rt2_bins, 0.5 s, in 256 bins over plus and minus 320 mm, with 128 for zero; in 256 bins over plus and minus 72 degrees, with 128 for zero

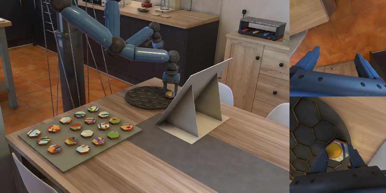R 558 142 790, 0 1 -100, 93 37 0, 53. L 276 466 864, 14 17 -97, -79 62 0, 94. Base. Camera 1376 -1329 1568, -51 75 -43, 82 57 3

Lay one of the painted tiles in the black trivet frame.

0 128 128 121 128 127 128 76 128 128 128 128 128 128 0 128 128 128
